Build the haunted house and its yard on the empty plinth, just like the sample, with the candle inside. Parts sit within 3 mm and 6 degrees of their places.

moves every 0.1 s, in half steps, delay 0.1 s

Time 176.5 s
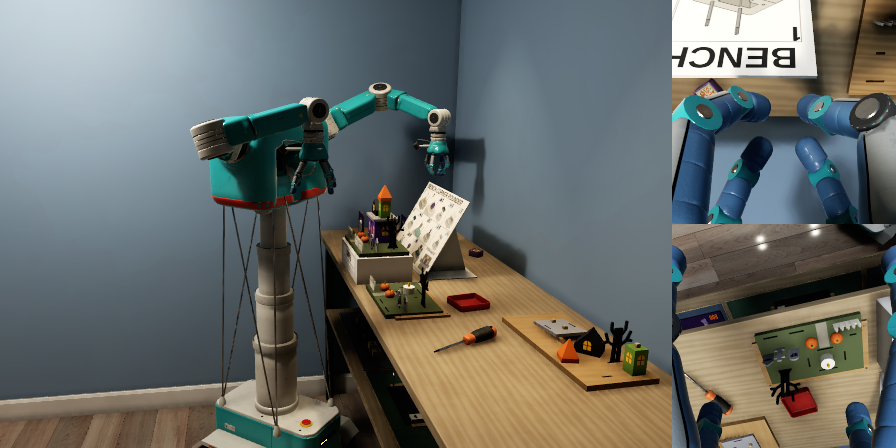C514 R487577668500600500575500566126t500427623i572500623m500572623r428500623e423540640 L601591836500600500418500557026t500520623i520500623m500481623r480500623e546519881

hold
B500500500 E499500
E483500
E455500
E425500
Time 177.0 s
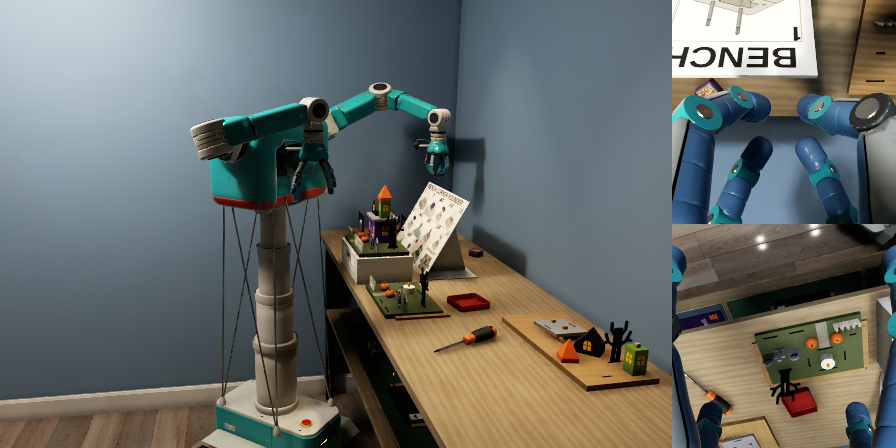C514 R487577668500600500575500566126t500427623i572500623m500572623r428500623e423540640 L601590836500600500418500557026t500520623i520500623m500481623r480500623e546519881

E408500
E412500
E436500
hold
hold
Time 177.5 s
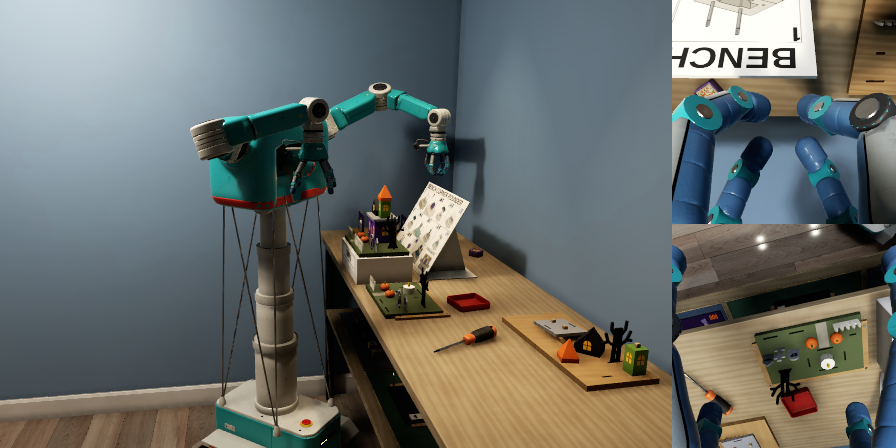C514 R487577668500600500575500566126t500427623i572500623m500572623r428500623e423540640 L601590836500600500418500557026t500520623i520500623m500481623r480500623e546519881

hold
hold
hold
hold
L498500524
L497506550
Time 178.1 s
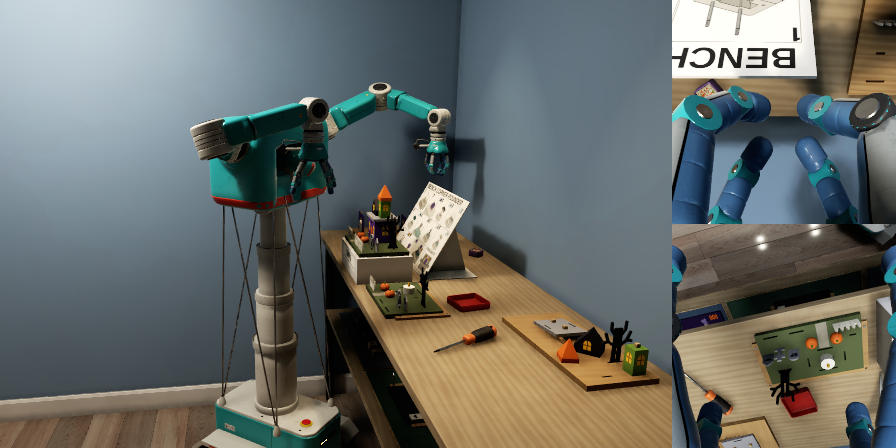C514 R487577668500600500575500566126t500427623i572500623m500572623r428500623e423540640 L601590837500600500418500557026t500520623i520500623m500481623r480500623e546519881

L495514574
L495526590
L495548594
L497568590
L497578586
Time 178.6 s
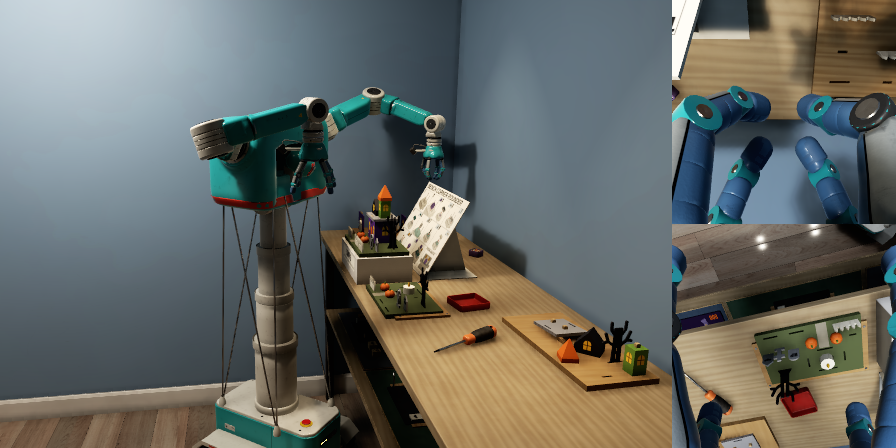C514 R487577668500600500575500566126t500427623i572500623m500572623r428500623e423540640 L600600859500600500418500557026t500520623i520500623m500481623r480500623e539524891

L495582584
L495582584
L495582586e506526504
L497580586e512530500
L497580584
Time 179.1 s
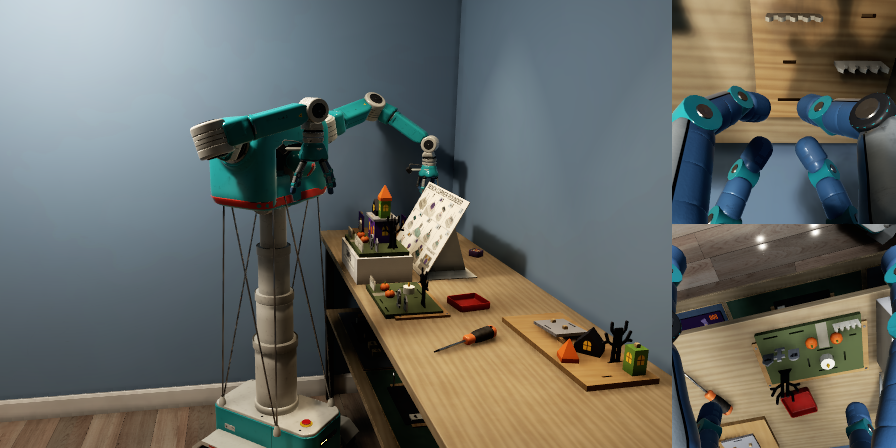C514 R487577668500600500575500566126t500427623i572500623m500572623r428500623e423540640 L599623882500600500418500557026t500520623i520500623m500481623r480500623e539530894

L497576580
L497570574
L497552558
L497534538
L498516518
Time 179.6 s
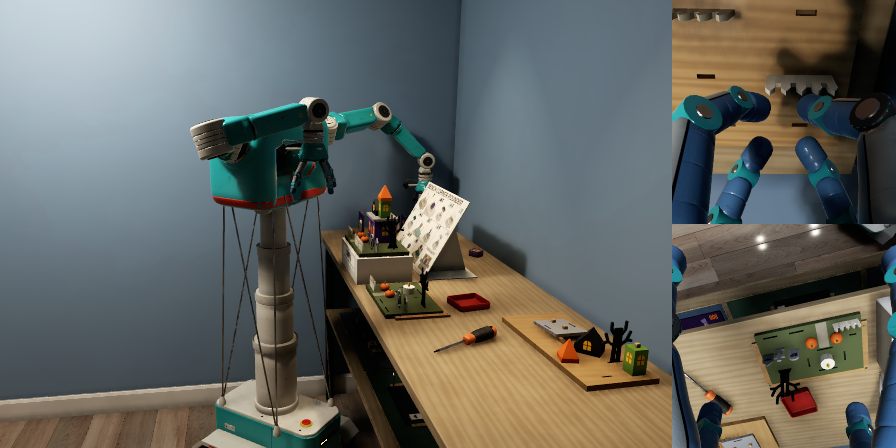C514 R487577668500600500575500566126t500427623i572500623m500572623r428500623e423540640 L599641900500600500418500557026t500520623i520500623m500481623r480500623e544540891

L498504506
hold
hold
L502520500502502500500
L502542498502504500500
L502550498
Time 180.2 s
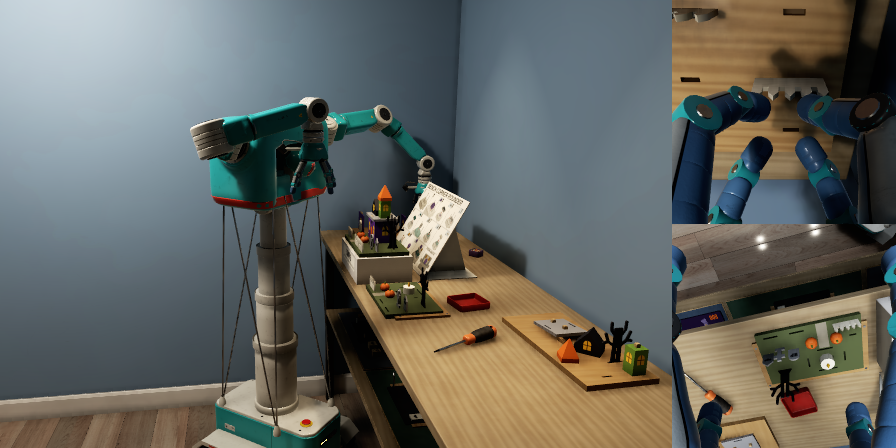C514 R487577668500600500575500566126t500427623i572500623m500572623r428500623e423540640 L599645902500600500418500557026t500520623i520500623m500481623r480500623e546543890

L502546500
L498536500
L498524500
L498510502
hold
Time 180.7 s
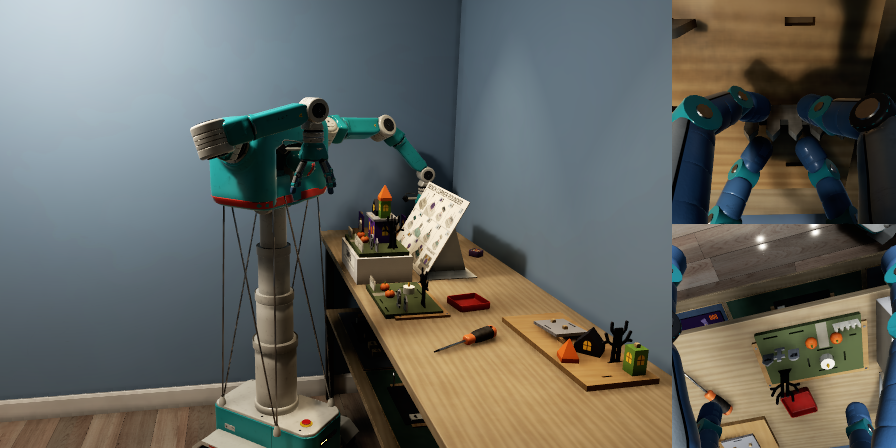C514 R487577668500600500575500566126t500427623i572500623m500572623r428500623e423540640 L599656902500600501419499558026t500520623i520500623m500481623r480500623e549552887

hold
Lt500497500i496500500m500504500r504500500
L500498500t500496500m500505500r505500500
Li496500500
Lt500496500i495500500m500505500r505500500
Lt500496500i495500500m500505500r505500500
